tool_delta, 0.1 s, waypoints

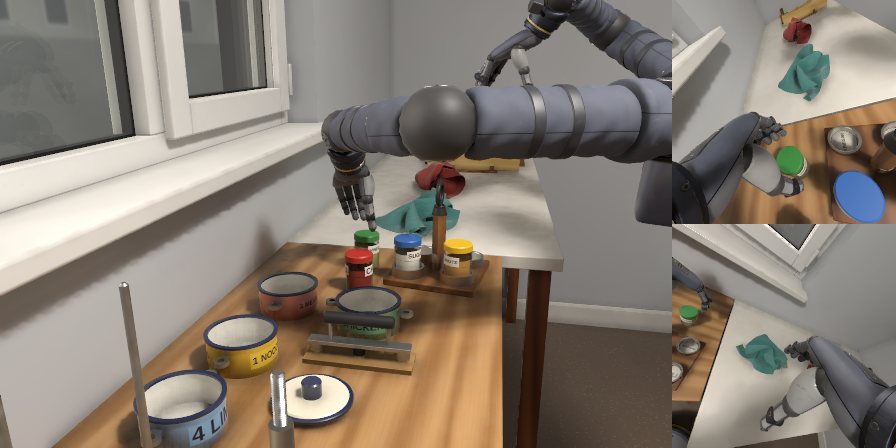R 358 81 1212, 0 100 0, -78 0 62, 96, tips 15 -12 123, 21 106 124, 4 106 125, -13 107 122, -28 104 102. L 59 306 1068, 20 98 0, 3 -1 -100, 72, tips 15 -3 125, 21 -90 126, 4 -90 126, -13 -91 122, -28 -92 108. Camera 413, -1 28 96, 100 3 0

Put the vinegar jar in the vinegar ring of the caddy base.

R500499500 L495495501500499504500t500500500i500500500m500500500r500500500l501499499
